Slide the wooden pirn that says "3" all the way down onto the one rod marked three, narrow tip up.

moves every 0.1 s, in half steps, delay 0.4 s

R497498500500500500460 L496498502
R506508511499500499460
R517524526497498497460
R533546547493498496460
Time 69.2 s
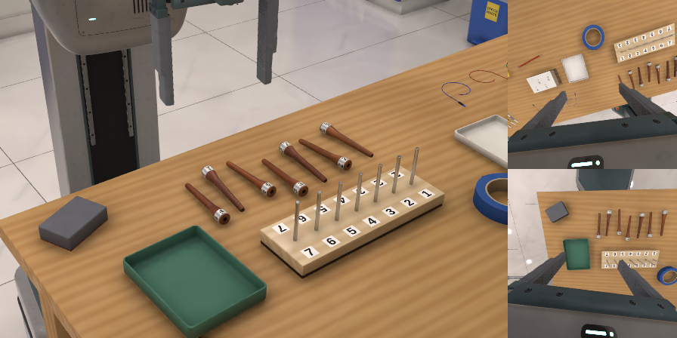C534 R495614459500600500589500546128e411560457 L599601528500600500411500454128e580534611

R549566566491496495466
R560582579487496494500 L499496501
R568594589485494492500
R571604591484494491500
R574610591482494490500e587536520
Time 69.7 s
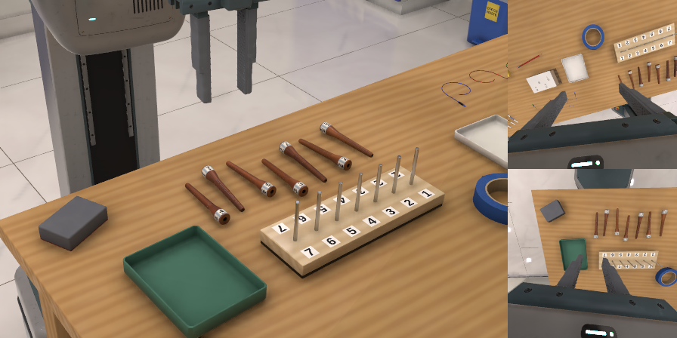C534 R500620465501600497589500546037e415562457 L599601528500600500411500454128e580534611

R572616587481494488500e589538524
R571618583480492487500
R564620572481492485500
R557618560482492487500
R543608542485494489500
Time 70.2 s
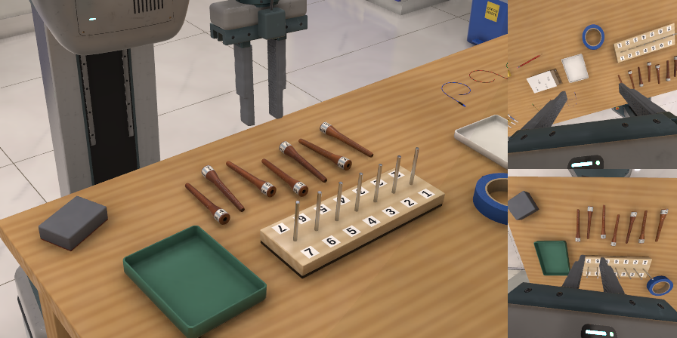C534 R514640482507599486587501549037e430568460 L599601528500600500411500454128e580534611

R531592525490494491500
R518564513493496493500
R509536505
R501514501
L496498502
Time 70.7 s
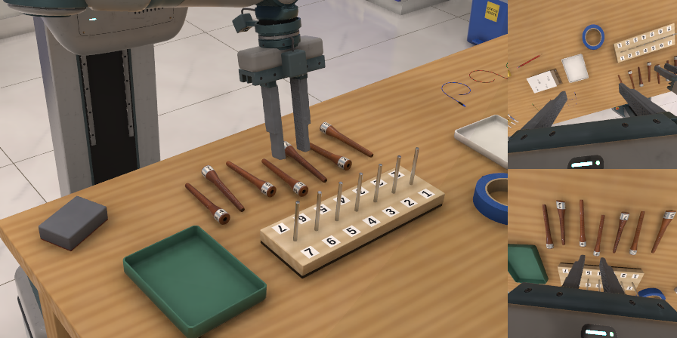C534 R525662492515596475585501553037e444578465 L599601528500600500411500454128e580534611

hold
hold
hold
hold
hold
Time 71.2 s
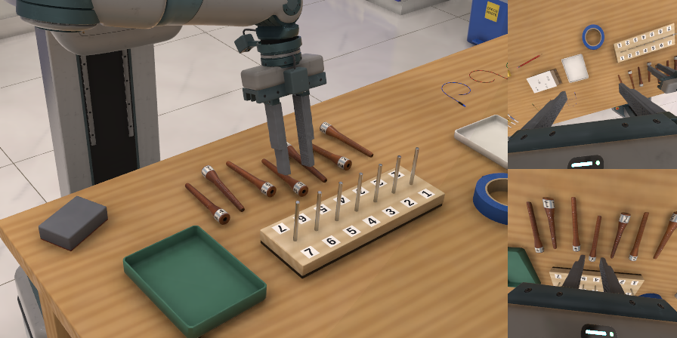C534 R526667493517595474584500554037e446581465 L599601528500600500411500454128e580534611

R496496502
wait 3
R497500500
R499514499
R501528496
R503538494
R503540494
R501534496
R500528497
R500518500
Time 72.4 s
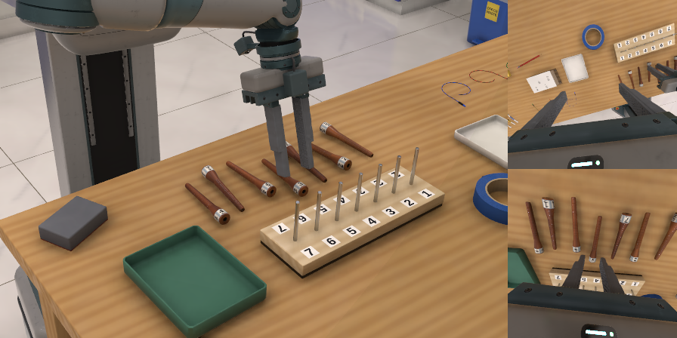C534 R526670493517595474584500554037e446583465 L599601528500600500411500454128e580534611

hold
hold
hold
hold
R497498500499500499464
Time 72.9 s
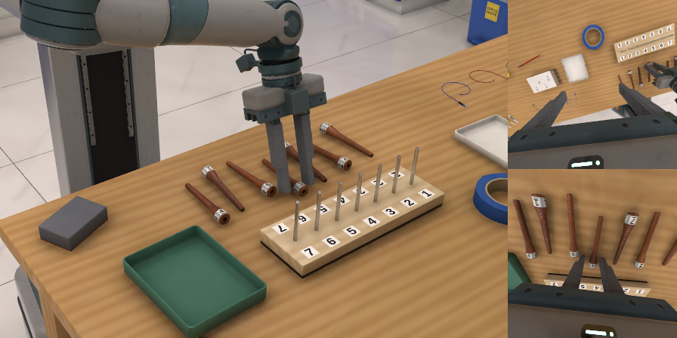C534 R527676492516595474584500554037e447587465 L599601528500600500411500454128e580534611

hold
hold
hold
R497488500500502500500
R500468500
R504444498501516499500
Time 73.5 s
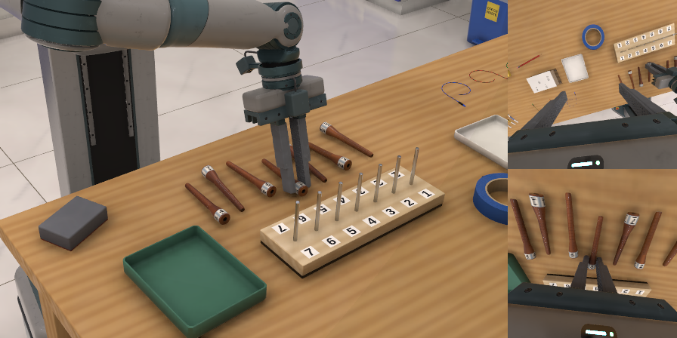C534 R527676492517595473584500554019e447587465 L599601528500600500411500454128e580534611

R510424495503538500500
R512420492509562502500
R518422492516584503500
R519434491523596505500
R519442491530602503500
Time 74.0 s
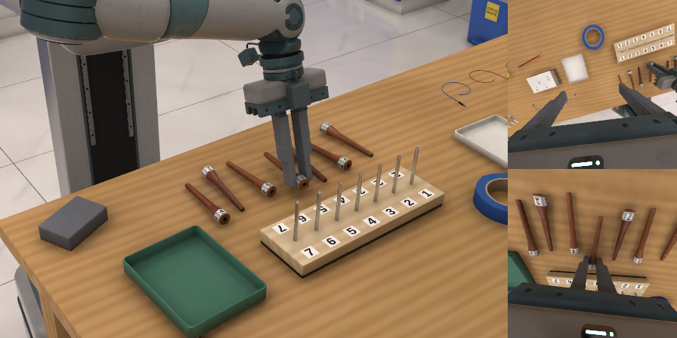C534 R527670491515595473588500548019e448583466 L599601528500600500411500454128e580534611

R519450491535604497500
R518456492538604491500
R520462493538604485500e484510485
R521466492537602480500
R522470490534600474500
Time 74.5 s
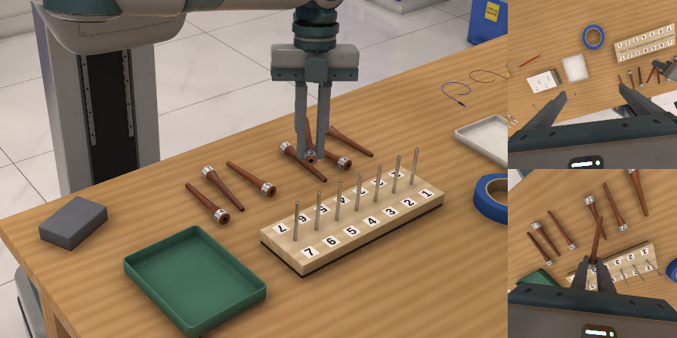C534 R532657489498599484599500488019e453580470 L599601528500600500411500454128e580534611

R521470489531598469500
R521472489528596463500
R519474491525594461500
R521476489521592459500
R521478492515590457500
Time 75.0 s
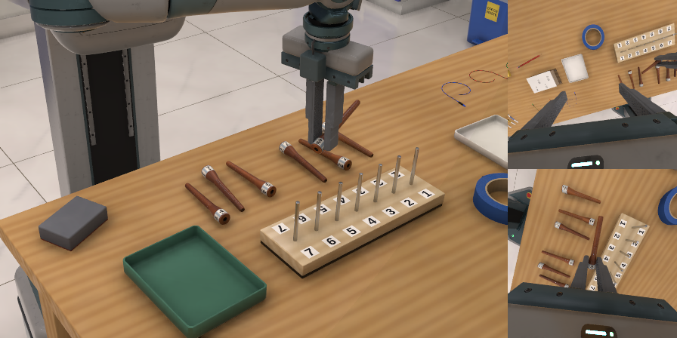C534 R536651487509599507568499427019e446582465 L599601528500600500411500454128e580534611

R521478492511586456500
R521480492505582453500
R519480491501580455500
R518482489495578455500
R519484491491574457500
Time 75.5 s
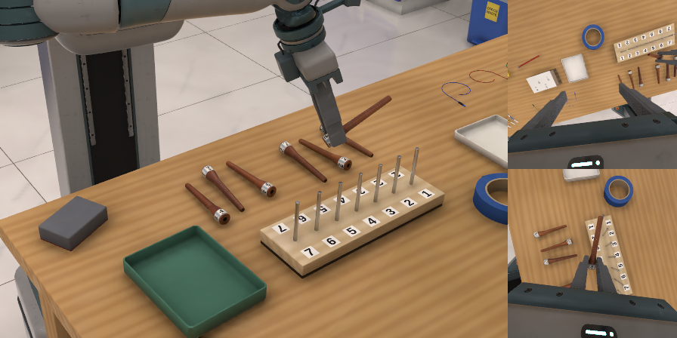C534 R541647485540592503512498401019e432582458 L599601528500600500411500454128e580534611

R521484489485572457500
R522486490481570458500
R522484488477568457500
R522484488473564459500e599532549
R523486486468558460500e602530557
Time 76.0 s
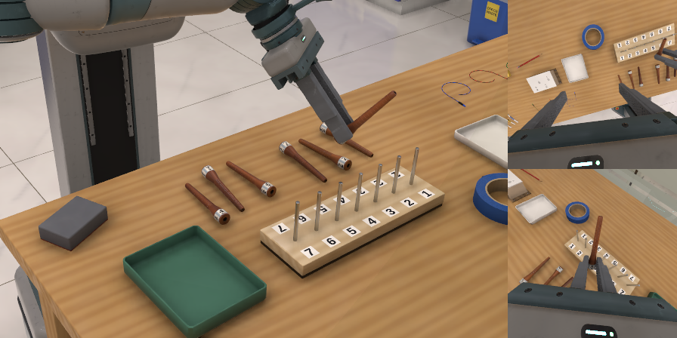C534 R545644483559576474461499408019e432582457 L599601528500600500411500454128e580534611

R523488486466550463500
R525492487461538465500
R526496486463526469500e578512557
R526504486466514472500e563506549
R526510486472506477500e547508537
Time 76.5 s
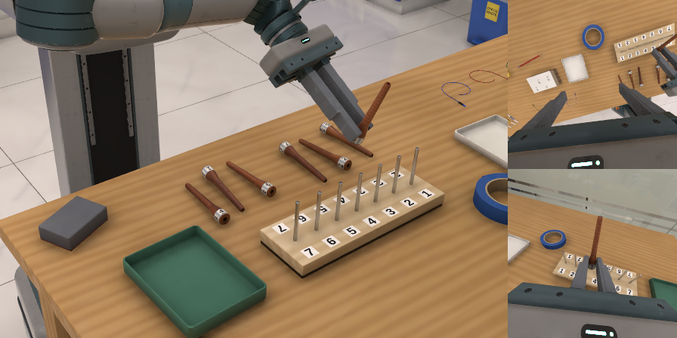C534 R550642480558553438427500432019e449587466 L599601528500600500411500454128e580535611

R522522488481502485500e534518528
R517522491e521524516
R510516495e510520507
Re504508504
hold
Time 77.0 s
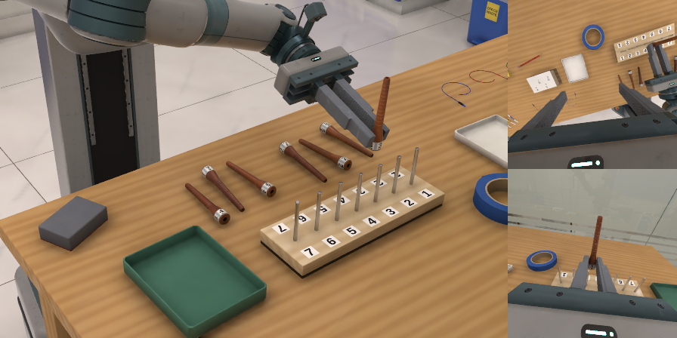C534 R555644477557527423420501440019e461590475 L599601528500600500411500454128e580534611

hold
hold
R497498500
R497502500
R499508501
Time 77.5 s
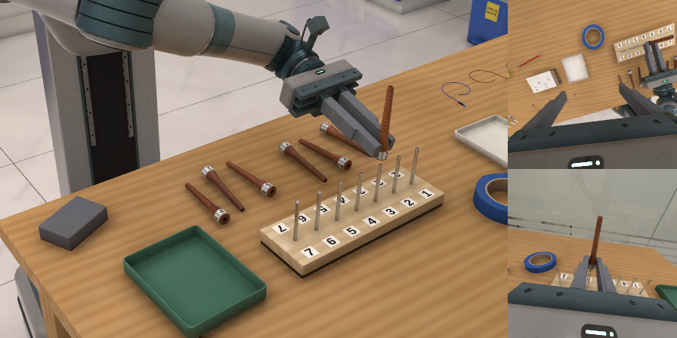C534 R557646476558525422420500440019e462592476 L599601528500600500411500454128e580535611

R499512501
R499514501
R497512500
R497512500
R497512500
R499512501
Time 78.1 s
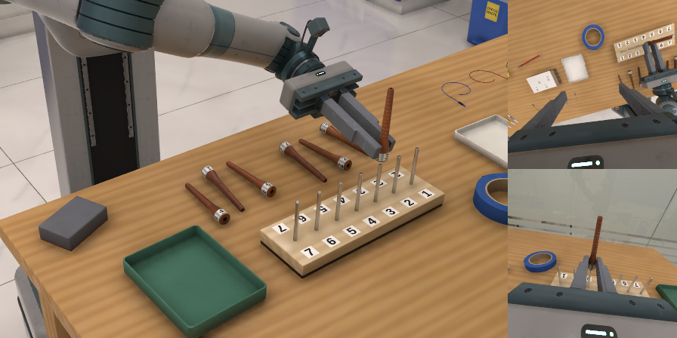C534 R557648476558525422420500440019e462593476 L599601528500600500411500454128e580535611

R497510503
R497506503
hold
hold
hold
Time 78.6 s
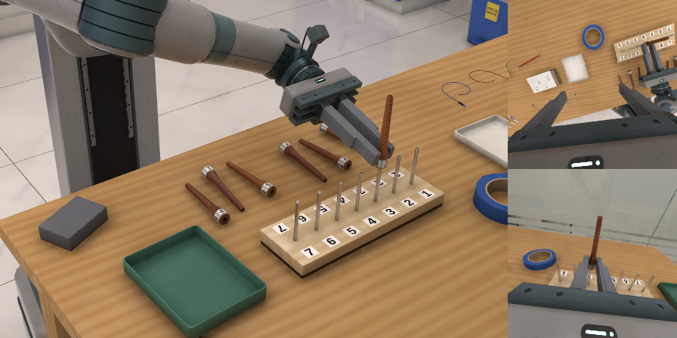C534 R557650476558525422420500440019e463595476 L599601528500600500411500454128e580535611

R499508501
R499518501
R497530503
R497540503
R497548503
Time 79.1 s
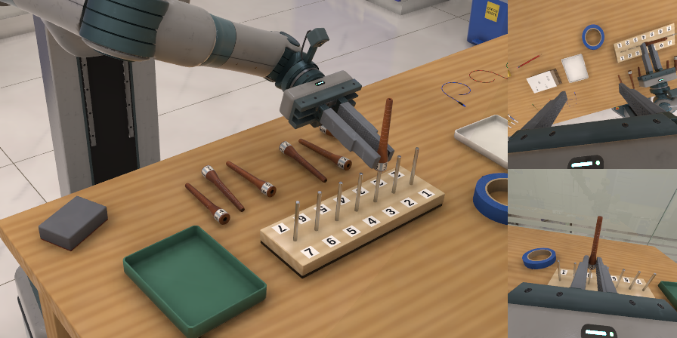C534 R557651476558525422420500440019e463596477 L599601528500600500411500454128e580535611

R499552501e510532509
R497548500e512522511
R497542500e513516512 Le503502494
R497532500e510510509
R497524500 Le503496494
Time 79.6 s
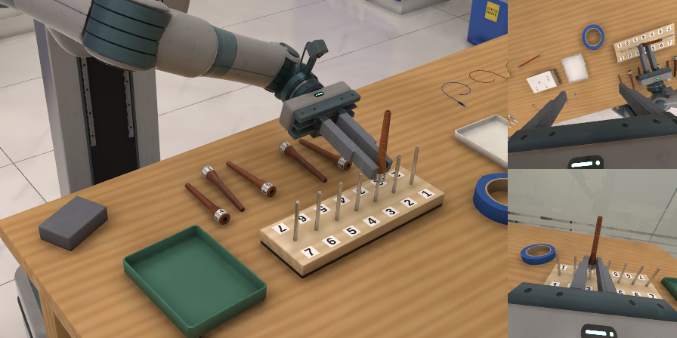C534 R557658476558525422420500440018e464601477 L599601528500600500411500454128e580535611

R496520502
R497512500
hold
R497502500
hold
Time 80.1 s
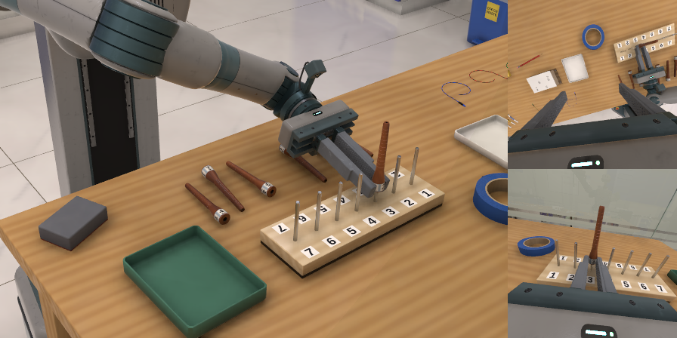C534 R557666476558525422420500440019e466603479 L599601528500600500411500454128e579535611

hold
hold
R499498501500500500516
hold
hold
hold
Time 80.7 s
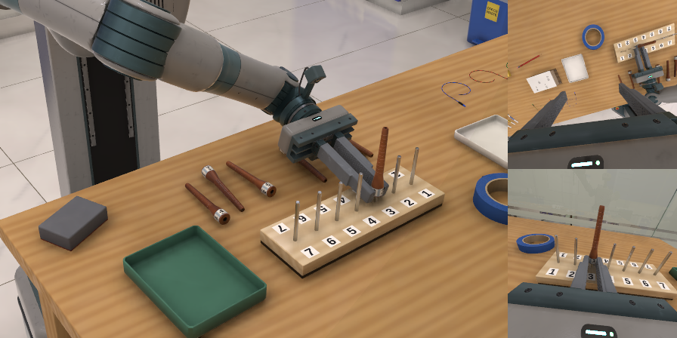C534 R557667476558525422420500440019e466604479 L599601528500600500411500454128e580535611

R491494510
R477486525
R463476547501500501500
R448464566506500505500
R440450581512500508500e500464500 Le501502496
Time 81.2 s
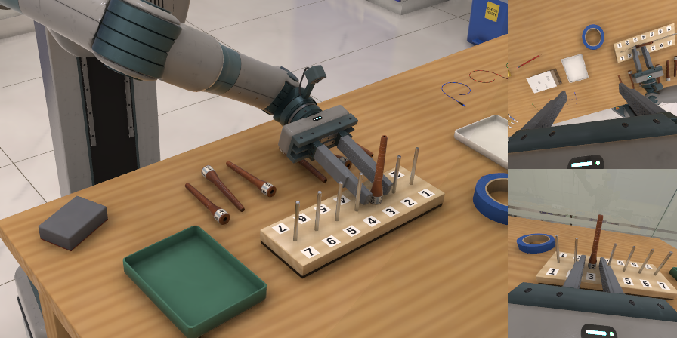C534 R557667477558525422420500440035e466604480 L599601528500600500411500454128e580535611

R436438585518500513500e500446503
R440434581518500513500e503426508
R448434569515500511500e505424513
R461448551e506440514
R475466531504502504500
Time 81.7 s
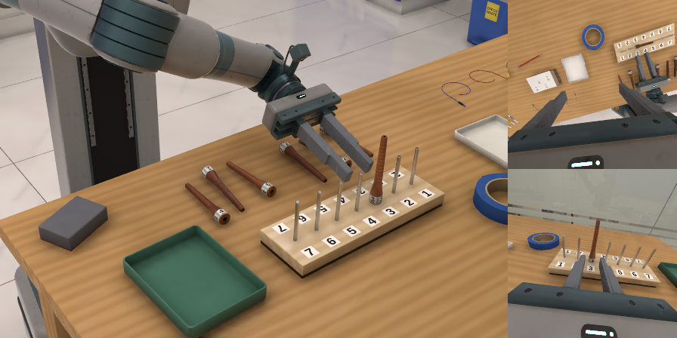C534 R548661489557532424420500440035e466599479 L599601528500600500411500454128e579535611

hold
hold
hold
hold
R499498501
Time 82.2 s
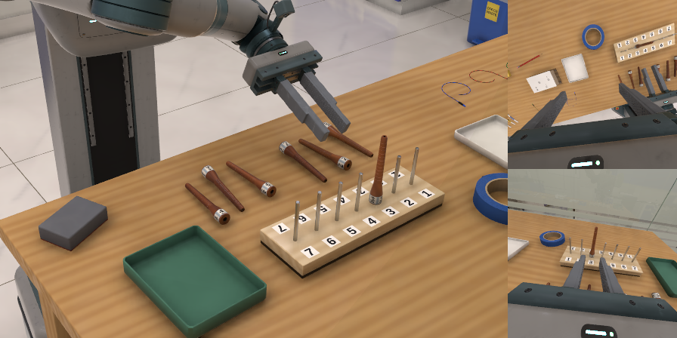C534 R541652498555539426420500440035e466588481 L599601528500600500411500454128e579535611

hold
hold
hold
hold
hold
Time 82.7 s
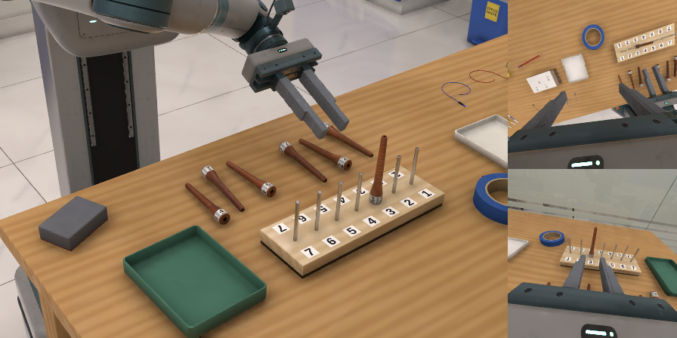C534 R541652498555540426420500441035e467588481 L599601528500600500411500454128e579535611

hold
hold
hold
hold
hold
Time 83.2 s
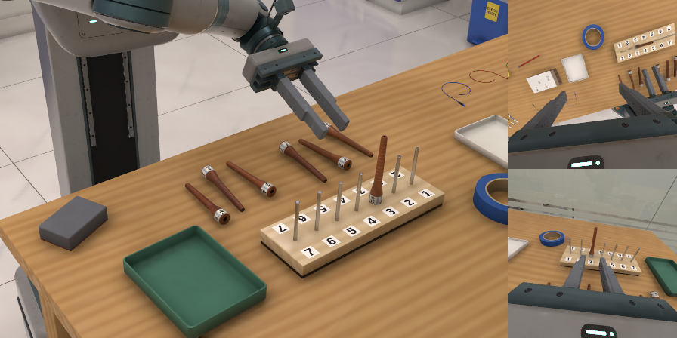C534 R541652498555540426420500441035e467588481 L599601528500600500411500454128e579535611

done
